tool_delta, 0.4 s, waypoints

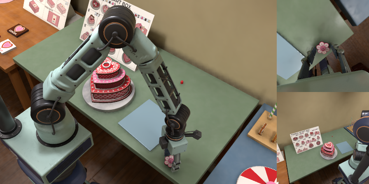R 121 1047 587, 0 100 1, 33 1 -94, 62. Base. Camera 1074, 0 74 67, 100 1 0

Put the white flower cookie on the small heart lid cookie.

R500500500499500501485 B500500500
